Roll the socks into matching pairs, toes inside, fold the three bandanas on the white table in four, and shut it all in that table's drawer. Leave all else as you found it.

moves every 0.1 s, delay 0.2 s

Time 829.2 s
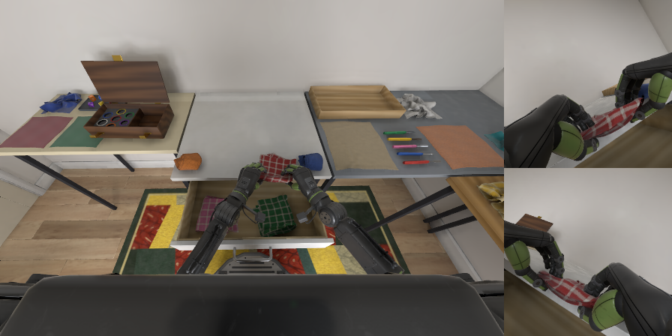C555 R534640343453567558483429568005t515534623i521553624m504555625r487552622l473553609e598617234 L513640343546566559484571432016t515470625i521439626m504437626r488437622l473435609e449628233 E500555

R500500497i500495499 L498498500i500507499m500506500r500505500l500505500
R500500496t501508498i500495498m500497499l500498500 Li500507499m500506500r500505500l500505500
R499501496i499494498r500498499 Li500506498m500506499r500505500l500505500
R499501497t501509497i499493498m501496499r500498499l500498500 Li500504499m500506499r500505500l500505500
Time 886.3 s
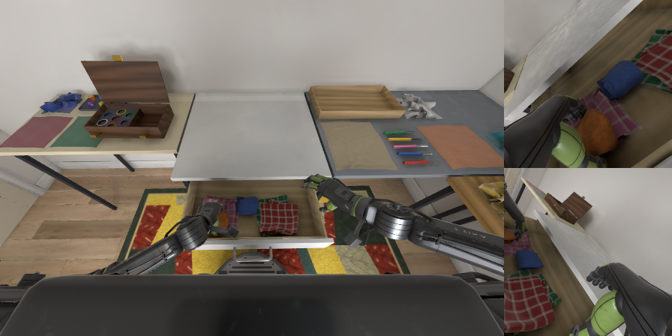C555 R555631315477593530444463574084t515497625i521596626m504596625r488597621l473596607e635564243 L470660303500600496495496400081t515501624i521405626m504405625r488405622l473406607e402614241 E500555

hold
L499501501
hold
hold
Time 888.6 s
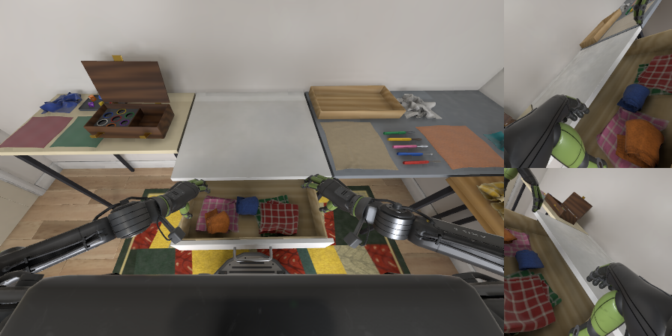C555 R555631315477593530444463574084t515497625i521596626m504596625r488597621l473596607e636564243 L456632310510598517452520415083t515502624i521404626m504404625r488404622l472403606e375581243 E500555

L489498503503504498500
hold
hold
hold
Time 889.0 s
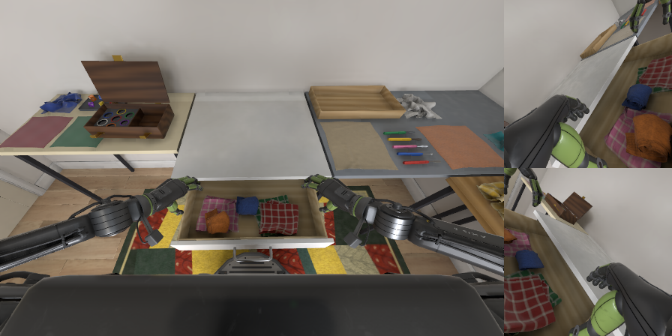C555 R555631315477593530444463574084t515497625i521596626m504596625r488597621l473596607e636564243 L450631312515596522445526421083t515502624i521404626m504404625r488404622l472403606e370565241 E500555

B497500500
B487500500
B473500500
L500499495501500500500 B460500500
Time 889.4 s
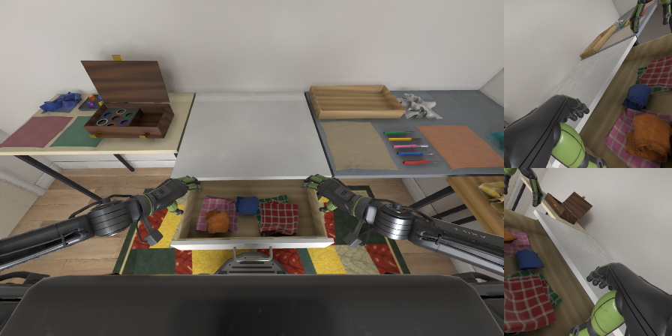C555 R555631315477593529444463574084t515497625i521596626m504596625r488597621l473596607e636564243 L450631311515597521445526421083t515502624i521404626m504404625r488404622l472403606e370565240 E500555

B451500500
L500500496 B446500500
B445500501
B448500501
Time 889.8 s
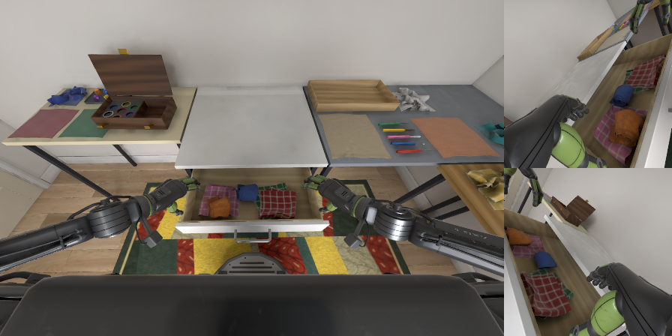C555 R554631314477593530444463574084t515497625i521596626m504596625r488597621l473596607e636564246 L450630311515596522445527421083t515502624i521404626m504404625r488404622l472403606e370565243 E500555

B456500500
B467500500
B480500500
hold
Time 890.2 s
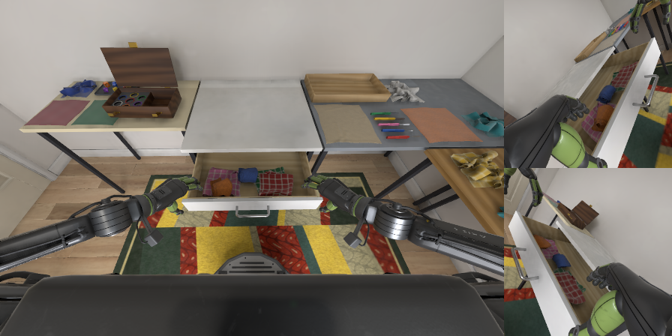C555 R555630316477593530444462574084t515497625i521596626m504596625r488597621l473596607e636564247 L450630312515596522445527421083t515502624i521404626m504404625r488404622l472403606e370565244 E500555

hold
hold
hold
hold
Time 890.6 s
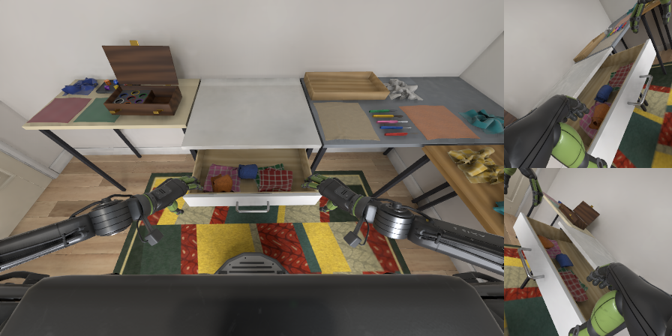C555 R555631315477593530444463574084t515497625i521596626m504596625r488597621l473596607e636564243 L450631312515596522445527421083t515502624i521404626m504404625r488404622l472403606e370566241 E500555

hold
hold
hold
hold
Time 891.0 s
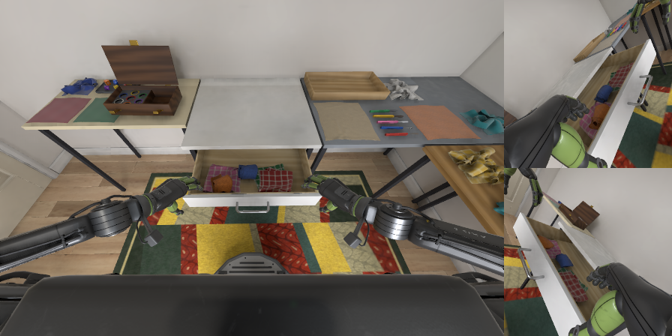C555 R555631315477593530444463574084t515497625i521596626m504596625r488597621l473596607e636564243 L450631312515596522445527421083t515502624i521404626m504404625r488404622l472403606e370565241 E500555

R496503494500504500500
R492505488501508500500
R489507485502510501500
R489508485502511501500
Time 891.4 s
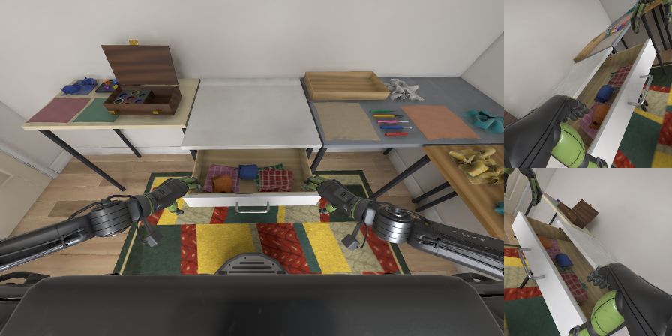C555 R554631313479593531447463576084t515497625i521596626m504596625r488597621l473596607e635565242 L450631311515596522445527421083t515502624i521404626m504404625r488404622l472403606e370565241 E500555

R488509485501512500500
R487511486501513500500
R486513489502514501500
R485516491503514501500
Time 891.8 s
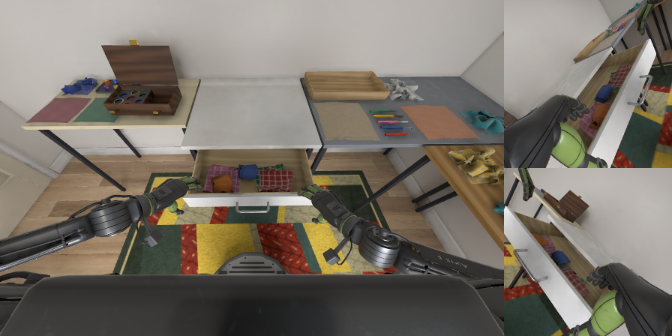C555 R549634307483592536461460583084t515497625i521596626m504596625r488597621l473596607e632576236 L450631312515596522445527421083t515502624i521404626m504404625r488404622l472403606e370565241 E500555

R484519494503512501500
R483522497504510501500
R483526499504509500500
R483528499504508500500e465529483
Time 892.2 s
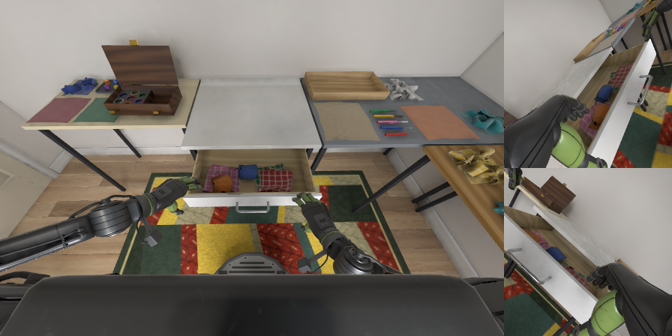C555 R543641304489590543478456587084t515497625i521596626m504596625r488597621l473596607e621595225 L450631312515596522445527421083t515502624i521404626m504404625r488404622l472403606e370565241 E500555

R485527499504508501500
R487525499504507501500
R488523500502506501500
R490521503501504500500
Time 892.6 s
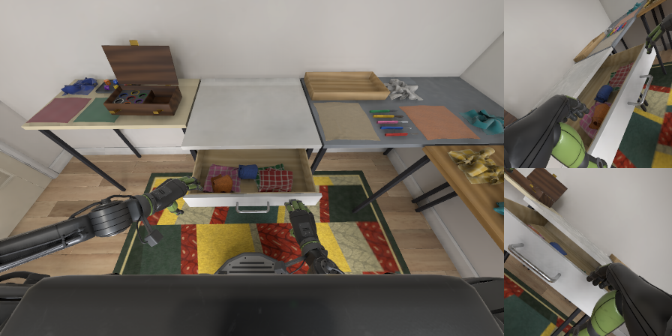C555 R536652304495587549489450586084t515497625i521596626m504596625r488597621l473596607e606608217 L450631312515596522445527421083t515502624i521404626m504404625r488404622l472403606e371565241 E500555

R493519506501503500500
R495517507501503500500
R496515508
R496514507501502500500
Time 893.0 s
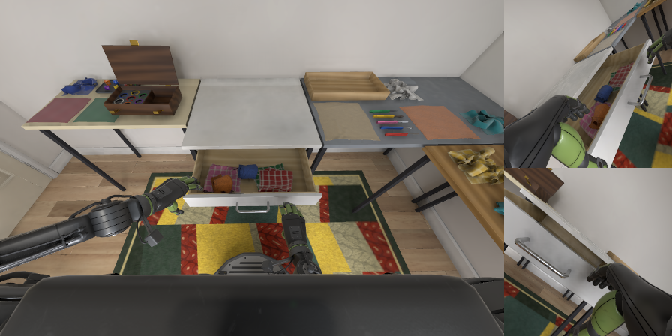C555 R532660305498586552495448585084t515497625i521596626m504596625r488597621l473596607e596614214 L450631312515596522445527421083t515502624i521404626m504404625r488404622l472403606e371565241 E500555

R498509505
hold
hold
hold
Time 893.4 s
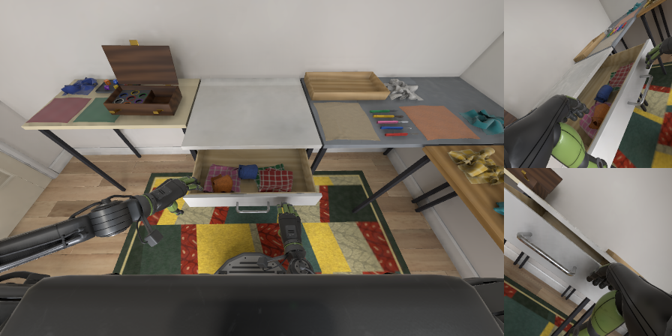C555 R530664308499585553497447585084t515497625i521596626m504596625r488597621l473596607e591617215 L450631312515596522445527421083t515502624i521404626m504404625r488404622l472403606e371565241 E500555

hold
hold
R502502500
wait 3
R500501503499500501500
R500501505
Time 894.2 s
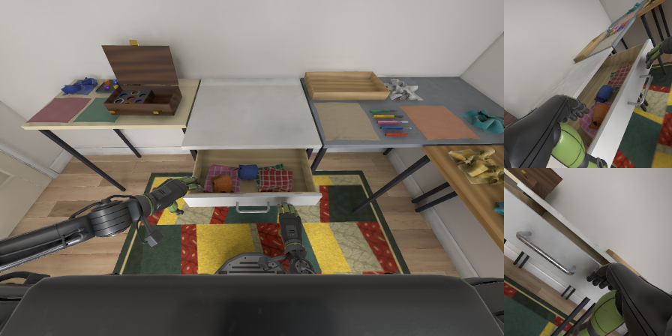C555 R531664307499585553497447585084t515497625i521596626m504596625r488597621l473596607e591617215 L450631312515596522445527421083t515502624i521404626m504404625r488404622l472403606e371565241 E500555

R500501506
R500502506
R501502507501500500500
R501502507
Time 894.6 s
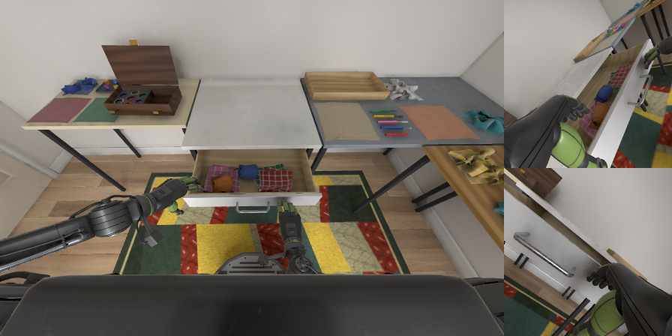C555 R531664309498585552497448585084t515497625i521596626m504596625r488597621l473596607e591617216 L450631312515596522445527421083t515502624i521404626m504404625r488404622l472403606e371565241 E500555

R501502508501500501500
R501502509501500501500e502502508
R501502511501500500500
R501502513501500500500
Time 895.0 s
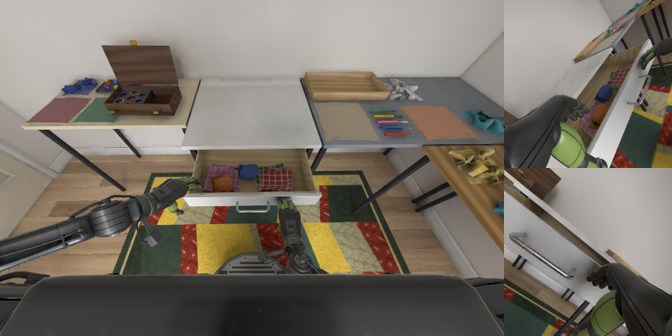C555 R530664312498585553497447584084t515497625i521596626m504595625r488597621l473596607e590618218 L450631312515596522445527421083t515502624i521404626m504404625r488404622l472403606e371565241 E500555

R501502515501500500500
R501502516501500500500m500502500
R501503516502500500500m500503500
R501503517502500500500
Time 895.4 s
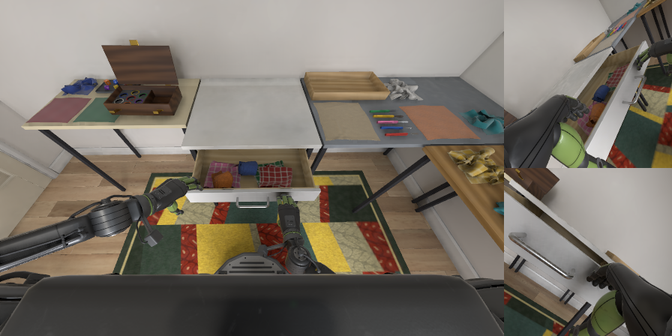C555 R530664317498583555497445583083t515497625i521596626m504595625r488597621l473596607e590620222 L450631312515596522445527421083t515502624i521404626m504404625r488404622l472403606e371565241 E500555

R501503518502500500500i500501500m500503500
R501502518
R501502518502500500500m500503500
R501503519502500501500
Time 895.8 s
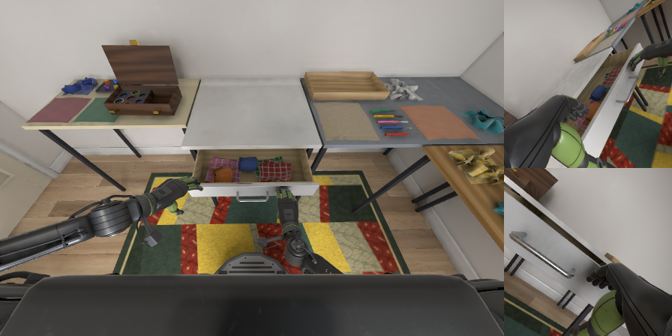C555 R530665324498582558497442582084t515497625i521595626m504596626r488597621l473596607e588621226 L450631312515596522445527421083t515502624i521404626m504404625r488404622l472403606e371565241 E500555

R501503519502500501500i500502499
R501502518502500500500m500503499
R501502518502500500500e498502514
R501502518502500500500i500503500e498502515
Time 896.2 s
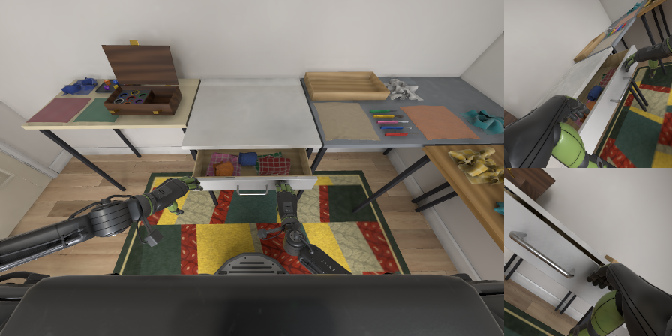C555 R530665332497580560497440580084t515497625i521595625m504596626r488597621l473596607e586623231 L450631312515596522445527421083t515502624i521404626m504404625r488404622l472403606e371565241 E500555

R501503518502500500500
R501503518502500500500
R501502518502500500500
R501502518502500501500
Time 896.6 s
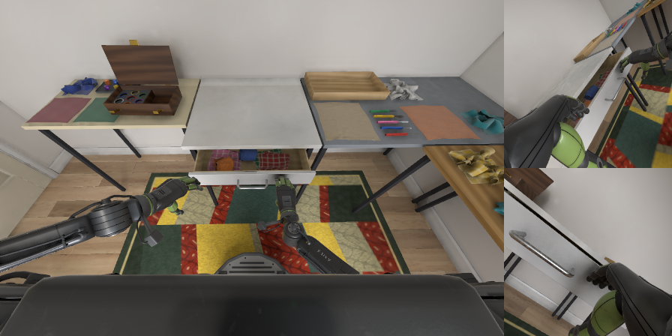C555 R530665340498578563497437578085t515497625i521596626m504598625r488597621l473596607e584624236 L450631312515596522445527421083t515502624i521404626m504404625r488404622l472403606e371565241 E500555

R501502519502500501500i499503499m500501501
R501503518502501500500
R501503518502501500500m499501501
R501503518502500500500
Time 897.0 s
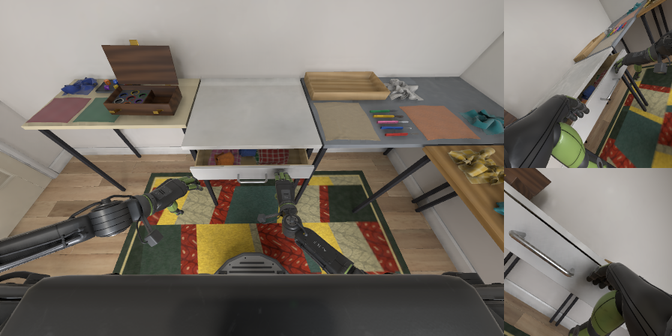C555 R530666347497576565497435576085t515497625i521596626m504597625r488597621l473596607e582625241 L450631312515596522445527421083t515502624i521404626m504404625r488404622l472403606e371565241 E500555

R501502518502500500500i500502499m499500500
R501502517
R501502516501500501500
R501502515502500500500
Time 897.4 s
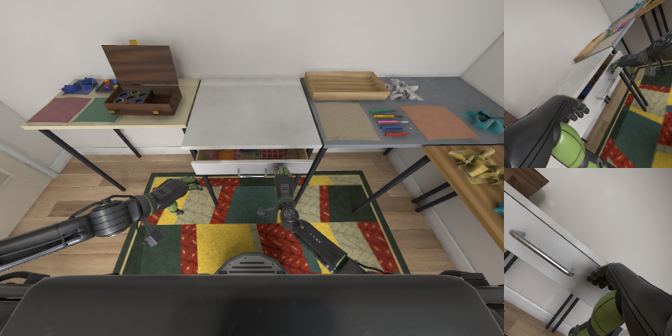C555 R530666355498574568497432574085t515497625i521596625m504597626r488597621l473596607e579625247 L450631311515596522445527421083t515502624i521404626m504404625r488404622l472403606e371565241 E500555

R501502513502500500500
R501502512i500502500
R501502511501500500500m500501499
R501502511
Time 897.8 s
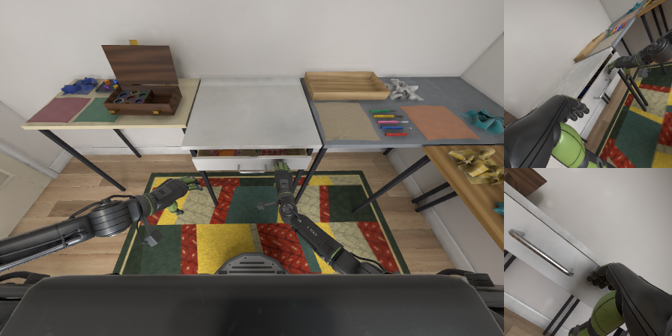C555 R530666361497572569497431572085t515497625i521596625m504597626r488597621l473596607e577625252 L450631311515596522445527421083t515502624i521404626m504404625r488404622l472403606e371565241 E500555

R501503509501500500500i500502500m501500499
R501503508m501499500
R500502506
R500502505500501501500
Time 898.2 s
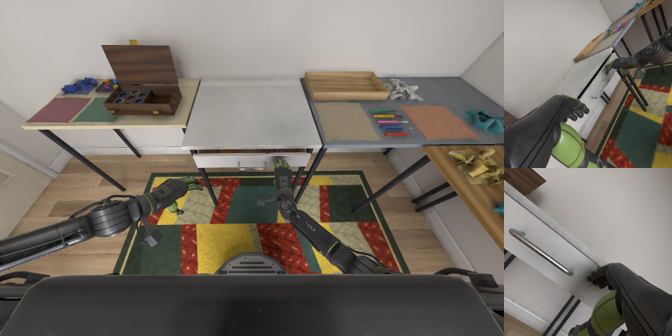C555 R530667365497571571497429571085t515497625i521597625m504597625r488597621l473596607e576625256 L450631311515596522445527421083t515502624i521404626m504404625r488404622l472403606e371565241 E500555

R501502504
R501502504501500500500
hold
Ri500502500
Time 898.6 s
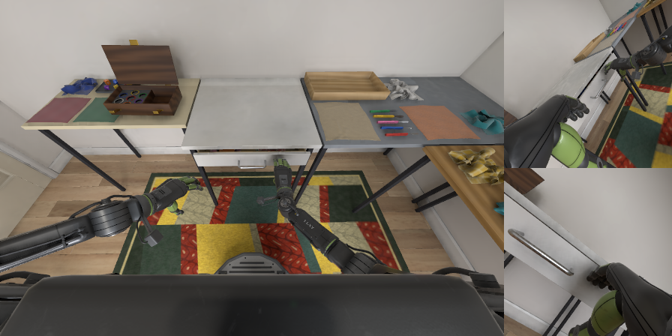C555 R530667367497570571498429570084t515497625i521596625m504596625r488597621l473596607e575625257 L450631311515596522445527421083t515502624i521404626m504404625r488404622l472403606e371565241 E500555

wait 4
R501501502
R501501504
R501501505
R501502505
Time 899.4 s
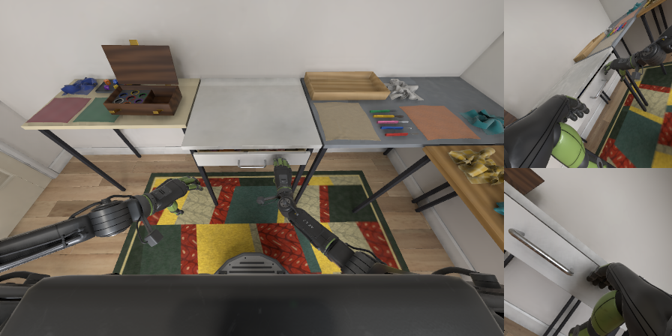C555 R530667367497570571497428570084t515497625i521596626m504596625r488597621l473596607e575625258 L450631311515596522445527421083t515502624i521404626m504404625r488404622l472403606e371565241 E500555

R501502505
R501502505
R501502505501500500500i499502499
R501502505i499502499
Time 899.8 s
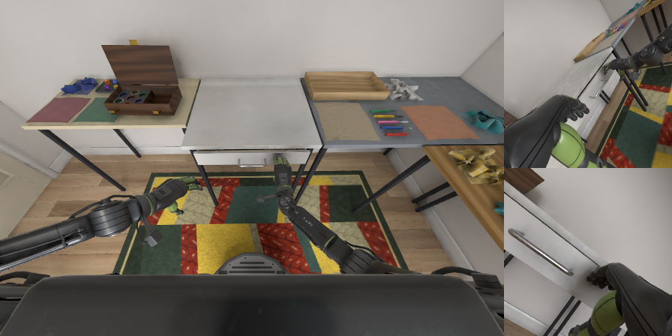C555 R530667369497570571497428570084t515497625i521596626m504596625r488597621l473596607e574624260 L450631311515596522445527421083t515502624i521404626m504404625r488404622l472403606e371565241 E500555

R501502505
R501502504500501500500i499503499
R501502504
R501502505
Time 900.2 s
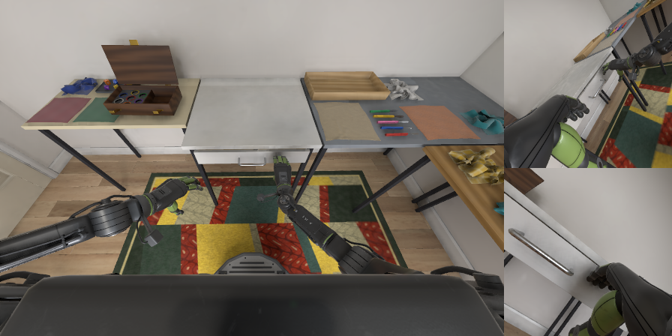C555 R530667371497569572497428569084t515497625i521596625m504596625r488597621l473596607e574624262 L450631311515596522445527421083t515502624i521404626m504404625r488404622l472403606e371565241 E500555

R501502505
R501502504500500500500
R501501503
R501501503
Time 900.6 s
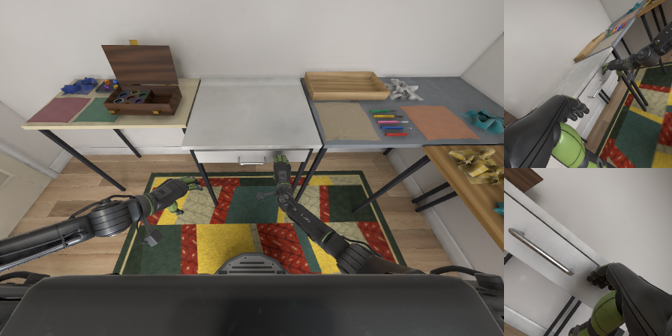C555 R530667373498569572497427569084t515497625i521596625m504596625r488597621l473596607e573624263 L450631311515596522445527421083t515502624i521404626m504404625r488404622l472403606e371565241 E500555

R501502503i500503500
R502502503501500501500
R501502503
R501501503
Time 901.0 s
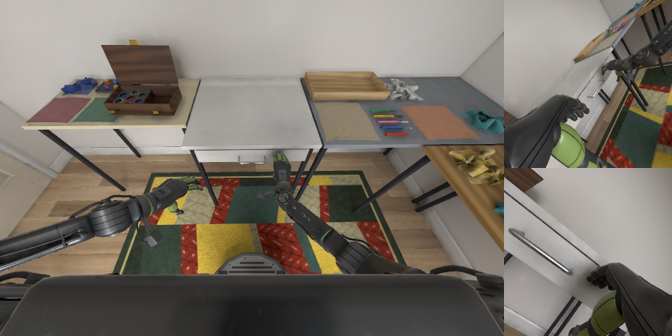C555 R530667374498569573497427569084t515497625i521596625m504596625r488597621l473596607e572623264 L450631311515596522445527421083t515502624i521404626m504404625r488404622l472403606e371565241 E500555

R501501503
hold
R501501502
R501502503
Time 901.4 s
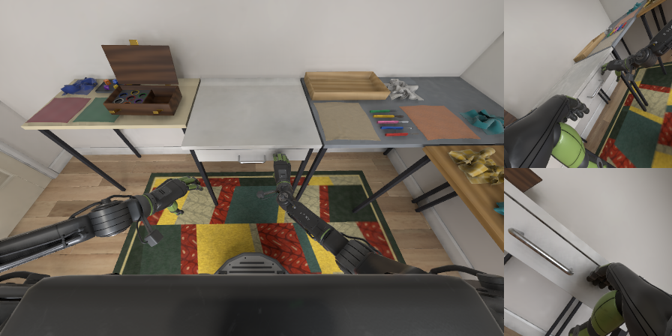C555 R530667375497568573497427568084t515497625i521596625m504596625r488597621l473596607e572623265 L450631311515596522445527421083t515502624i521404626m504404625r488404622l472403606e371565241 E500555

R501502503
R501502503
R501502503500501500500
R501502504
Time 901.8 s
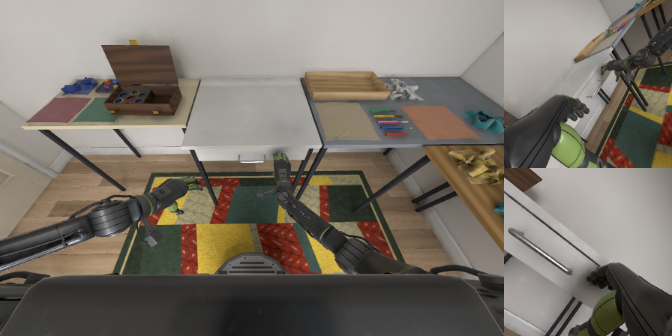C555 R530667375497568573497427568084t515497625i521596625m504596625r488597621l473596607e572623266 L450631311515596522445527421083t515502624i521404626m504404625r488404622l472403606e371565241 E500555

R501502504
R501502500500500500500
Ri499505499
Ri499505499
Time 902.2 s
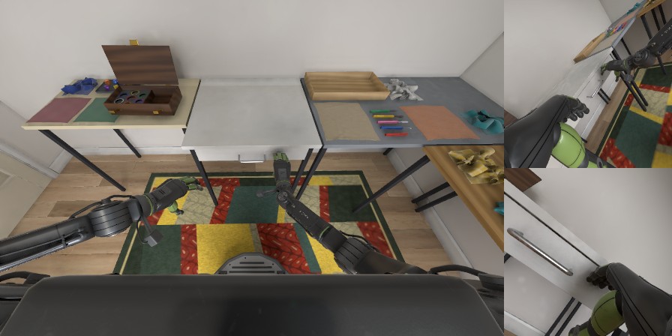C555 R530667376497567574497426567083t515497625i521595626m504596625r488597621l473596607e572623267 L450631312515596522445527421083t515502624i521404626m504404625r488404622l472403606e371565241 E500555

hold
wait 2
R501501493499500500500
R501501485498500500500i500504500
R501501479i501499500
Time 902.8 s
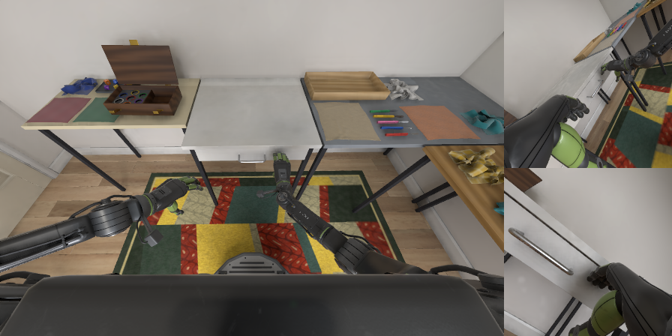C555 R530667375497567574497426567084t515497625i520597625m504596625r488597621l473596607e572623266 L450631311515596522445527421083t515502624i521404626m504404625r488404622l472403606e371565241 E500555

R502499477499500500500i501496501
R503499476498500500500
R503498475498500500500i500498500
R505496473497498500500
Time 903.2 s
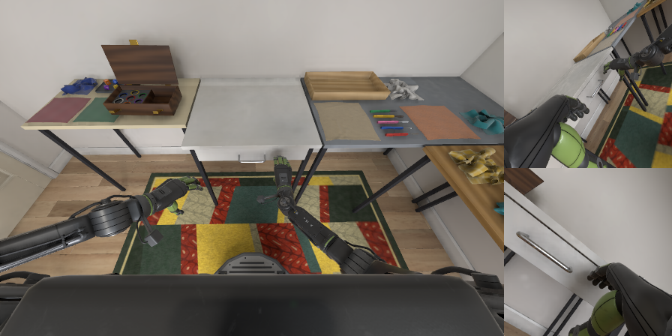C555 R530666367498569572497428569085t515497625i521598625m504596625r488597621l473596607e575625258 L450631311515596522445527421083t515502624i521404626m504404625r488404622l472403606e371565241 E500555

R507493471496497500500
R510490469496497500500
R512488468496497500500
R514487468495496500500
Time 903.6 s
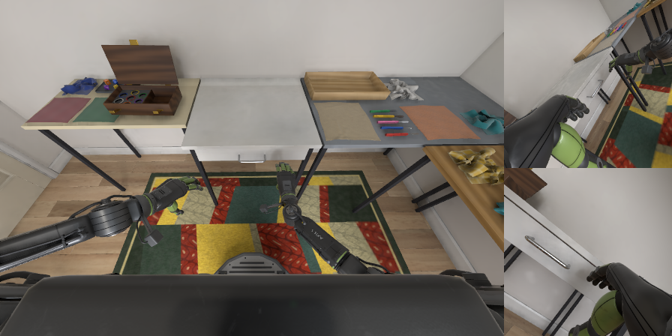C555 R532664356496572569495431572084t515497625i521596625m504596625r488597621l473596607e581625247 L450631311515596522445527421083t515502624i521404626m504404625r488404622l472403606e371565241 E500555

R515486468495496500500e535484481
R514486469495496500500
R513486471495495499500
R513486473495495499500
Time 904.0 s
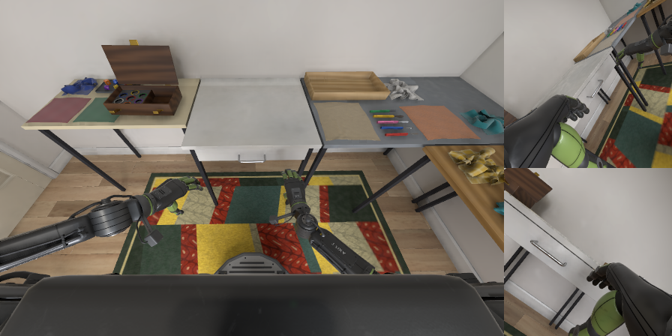C555 R538658342493577564491436576084t515497625i521596625m504596625r488597621l473596607e594620237 L450631312515596522445527421083t515502624i521404626m504404625r488404622l472403606e371565241 E500555

R513486475495496499500
R513487478496496499500
R512488480496496500500
R511489482496496500500
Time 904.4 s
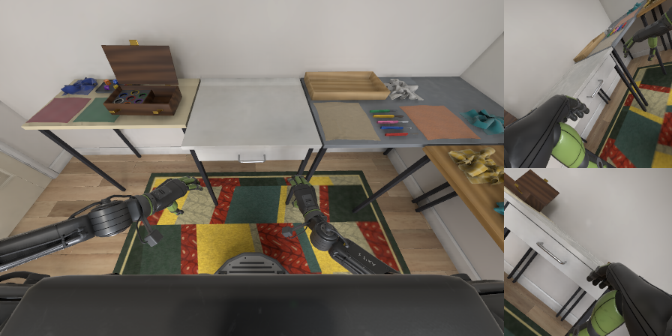C555 R543651330490581557485442580084t515497625i521596625m504596625r488597621l473596607e607611232 L450631312515596522445527421083t515502624i521404626m504404625r488404622l472403606e370565241 E500555

R510489484497497499500e523475500
R509490486498497499500
R508491487497497500500
R505495493
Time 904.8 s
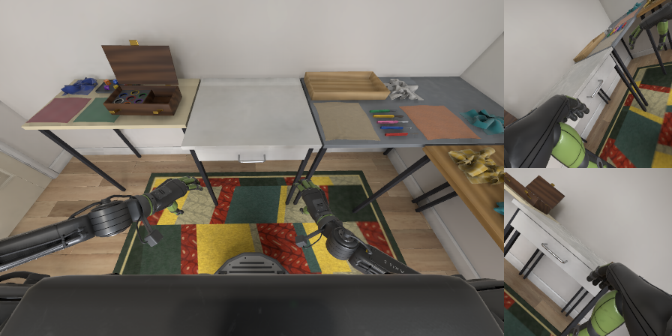C555 R548646322488584552480446582084t515497625i521596625m504596625r488597621l473596607e617601230 L450631312515596522445527421083t515502624i521404626m504404625r488404622l472403606e370565241 E500555

hold
R500502500
hold
hold
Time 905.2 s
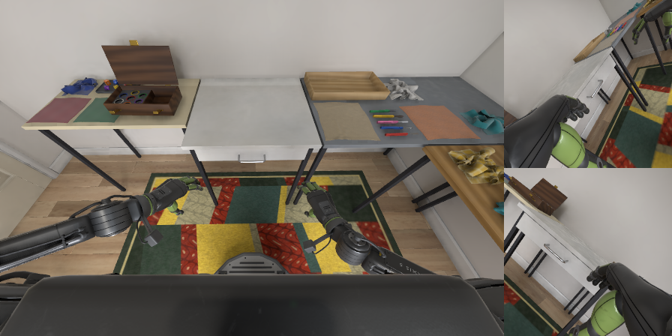C555 R550643318486586550478449583084t515497625i521596625m504596625r488597621l473596607e622595230 L450631312515596522445527421083t515502624i521404626m504404625r488404622l472403606e370565241 E500555

hold
hold
hold
hold
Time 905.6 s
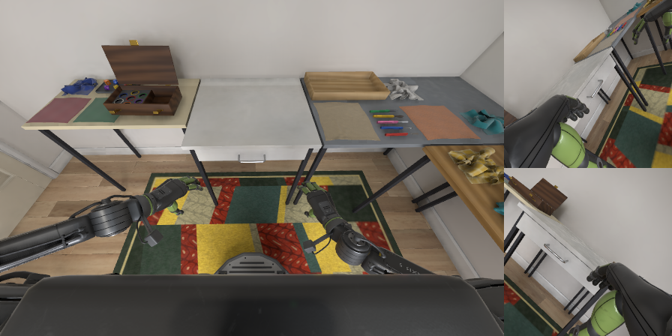C555 R550643318487586550478448583084t515497625i521596625m504596625r488597621l473596607e622595230 L450631312515596522445527421083t515502624i521404626m504404625r488404622l472403606e370565241 E500555

hold
hold
hold
hold
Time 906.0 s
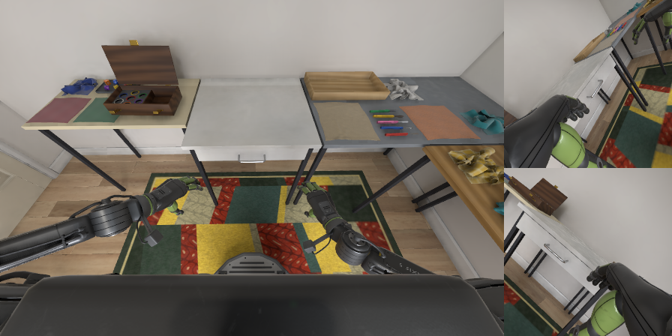C555 R550643318487586550478448583084t515497625i521596625m504596625r488597621l473596607e622595230 L450631312515596522445527421083t515502624i521404626m504404625r488404622l472403606e370565241 E500555

done
